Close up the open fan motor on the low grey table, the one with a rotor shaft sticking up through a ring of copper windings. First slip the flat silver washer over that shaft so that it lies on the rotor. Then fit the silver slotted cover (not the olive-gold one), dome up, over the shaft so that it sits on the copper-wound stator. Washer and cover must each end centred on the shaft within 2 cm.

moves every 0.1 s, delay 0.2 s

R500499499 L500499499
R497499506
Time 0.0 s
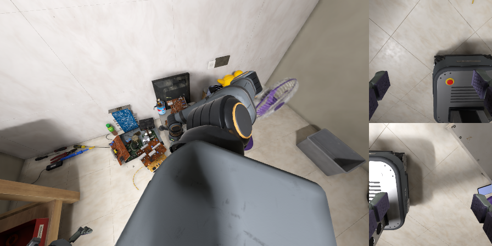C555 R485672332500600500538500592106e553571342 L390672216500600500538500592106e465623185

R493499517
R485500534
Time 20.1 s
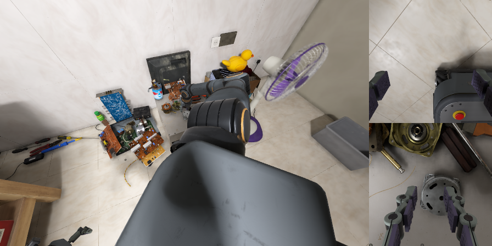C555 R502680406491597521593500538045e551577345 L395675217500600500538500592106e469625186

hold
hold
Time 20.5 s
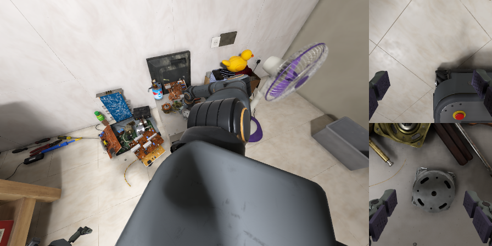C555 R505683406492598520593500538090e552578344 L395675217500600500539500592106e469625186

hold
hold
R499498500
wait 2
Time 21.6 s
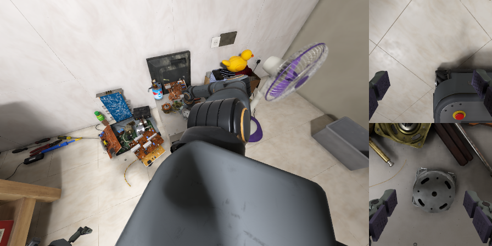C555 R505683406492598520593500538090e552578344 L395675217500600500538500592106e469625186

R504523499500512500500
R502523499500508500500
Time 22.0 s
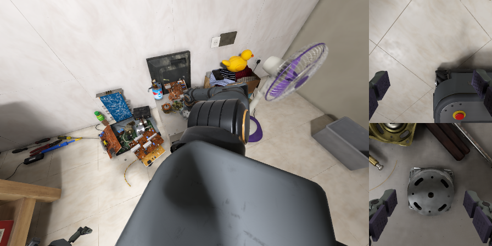C555 R507688405494598521596500526090e551585341 L395675217500600500539500592106e469625186

hold
R500502499
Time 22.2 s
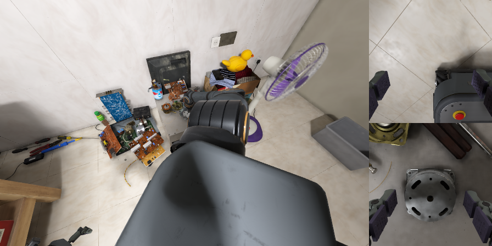C555 R507692405495598520597500523090e549590339 L395675217500600500539500592106e469625186

hold
hold
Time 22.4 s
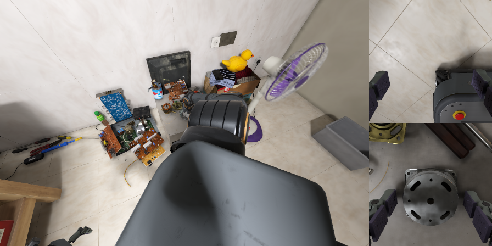C555 R507693405495598521597500523090e548592338 L395675217500600500539500592106e469625186

hold
R500498500500500500460
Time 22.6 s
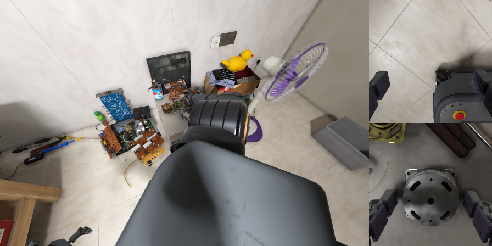C555 R507694405495598521597500523090e548592338 L395675217500600500538500592106e469625186

R500498499500500500460
R500498499500500500460
R500498499501500500460
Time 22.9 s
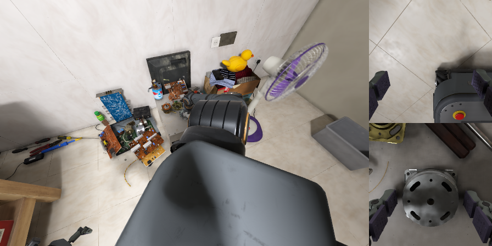C555 R507694405495598521597500523090e548592338 L395675217500600500539500592106e469625186

R500499500501500500460
R500499500500500500490
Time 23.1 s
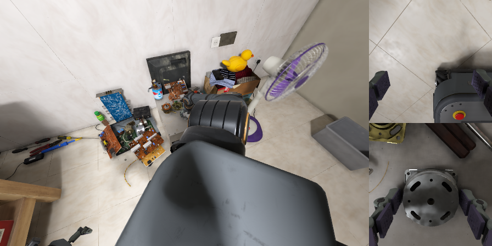C555 R507694405495598521597500523076e548592338 L395675217500600500539500592106e469625186

R501499500500500500490
R501499499500500500490
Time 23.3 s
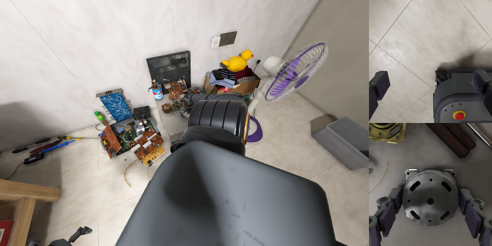C555 R507694405495598521597500523076e548592338 L395675217500600500539500592106e469625186

hold
hold
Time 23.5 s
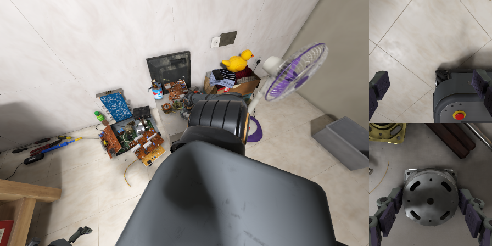C555 R507694405495598521597500523076e548592338 L395675217500600500539500592106e469625186

hold
R500499500
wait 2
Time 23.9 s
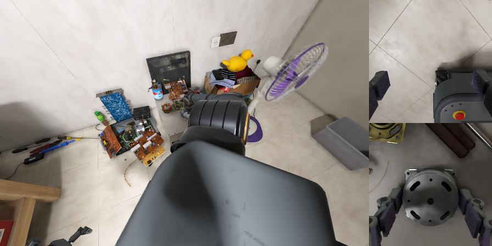C555 R507694405495598521597500523076e548592338 L395675217500600500539500592106e469625186

hold
R500488500
R499475500
R494458502
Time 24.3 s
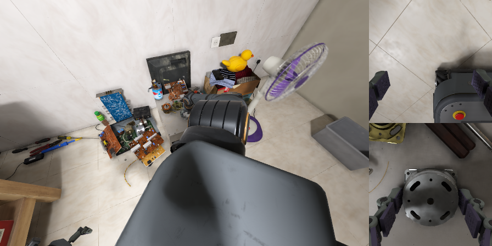C555 R507694405495598521597500523076e548592338 L395675217500600500539500592106e469625186

R485448503
R469448506500499500500
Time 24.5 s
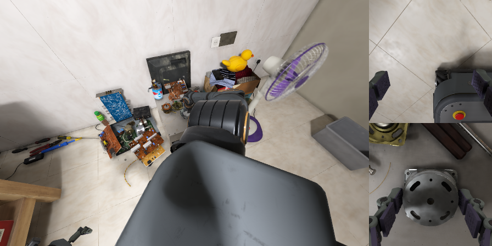C554 R506688407495598522597500523076e549588341 L396673218500600500538500593106e470623188

R456453510501499501500
R447460513507497503500
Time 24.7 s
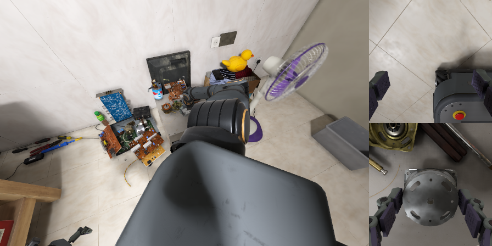C555 R505682406495597522597500522076e551582343 L395675217500600500538500592106e469625186

R445466516514494505500
R445471517520492506500
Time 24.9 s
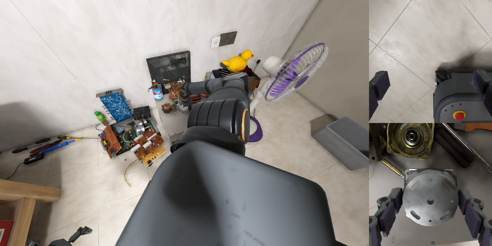C555 R498675408495597522597500523076e550577346 L395675217500600500538500592106e469625186

R444476517523491507500
R446482516522492508500
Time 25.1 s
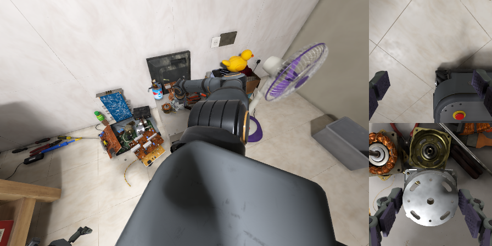C554 R488668412492595529596500527076e548575349 L396673218500600500538500593106e470623188

R450490514520493507500
R459500512517494506500
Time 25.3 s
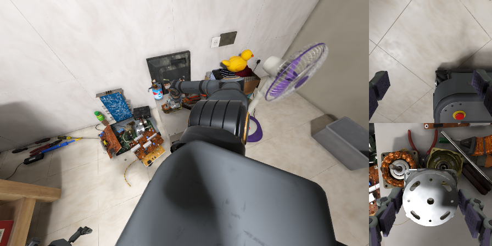C555 R481667413487591539595500531076e547580345 L395675217500600500539500592106e469625186

R467509509513495504500
R478517505
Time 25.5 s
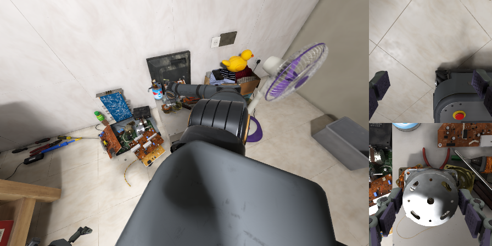C555 R473665416482586548594500534076e545586343 L395675217500600500539500592106e470625186

R487521502505498502500
R495517500
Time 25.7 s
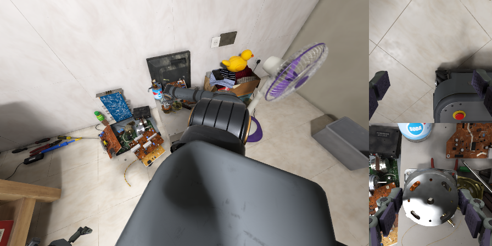C554 R467665419479582553593500537076e541591343 L396673218500600500538500593106e470623188

hold
hold
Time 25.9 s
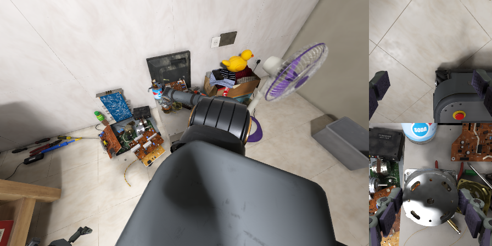C554 R465668419477581554592500538076e538595340 L396673218500600500538500593106e471623188

hold
hold
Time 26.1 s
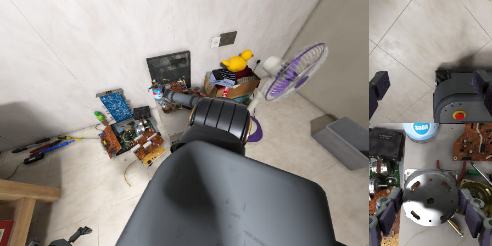C554 R464670419477580555592500539076e537597339 L396673218500600500538500593106e471623188

hold
hold
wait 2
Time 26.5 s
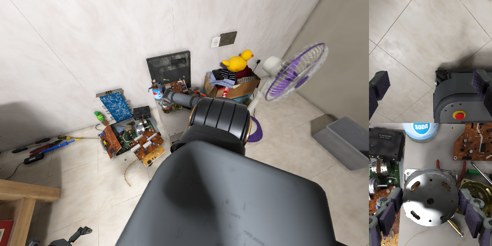C554 R465670419477580555592500539076e537598339 L396673218500600500538500593106e470623188

hold
R501499499
R501501499
R501502499
R500502500
hold
